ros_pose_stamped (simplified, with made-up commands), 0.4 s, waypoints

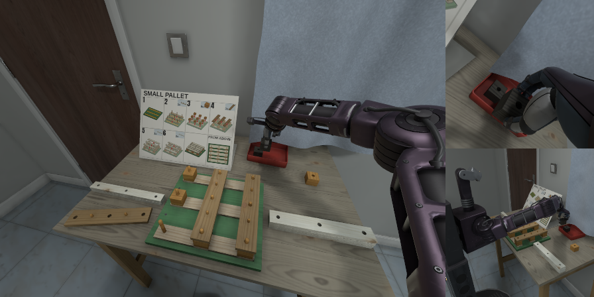R 662 -167 111, 0 1 -100, 97 -25 0, 35, tips 13 15 104, 20 62 105, 5 62 105, -9 35 47, -18 35 42. Base. Camera 139 -2 489, 79 0 -62, 0 -100 0
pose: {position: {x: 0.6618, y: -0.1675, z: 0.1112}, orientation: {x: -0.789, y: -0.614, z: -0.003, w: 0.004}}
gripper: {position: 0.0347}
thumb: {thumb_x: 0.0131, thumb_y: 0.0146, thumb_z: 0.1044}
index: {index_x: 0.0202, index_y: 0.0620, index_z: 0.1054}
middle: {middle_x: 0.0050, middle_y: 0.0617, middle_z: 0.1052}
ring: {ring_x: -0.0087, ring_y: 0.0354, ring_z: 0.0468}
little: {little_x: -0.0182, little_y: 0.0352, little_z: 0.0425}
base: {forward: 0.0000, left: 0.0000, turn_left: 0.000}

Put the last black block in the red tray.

pose: {position: {x: 0.6613, y: -0.1675, z: 0.1116}, orientation: {x: -0.789, y: -0.614, z: -0.003, w: 0.004}}
gripper: {position: 0.0198}
thumb: {thumb_x: 0.0140, thumb_y: 0.0357, thumb_z: 0.0993}
index: {index_x: 0.0191, index_y: 0.0503, index_z: 0.1033}
middle: {middle_x: 0.0052, middle_y: 0.0510, middle_z: 0.1020}
ring: {ring_x: -0.0089, ring_y: 0.0356, ring_z: 0.0467}
little: {little_x: -0.0179, little_y: 0.0353, little_z: 0.0424}
base: {forward: 0.0115, left: -0.0153, turn_left: 0.000}
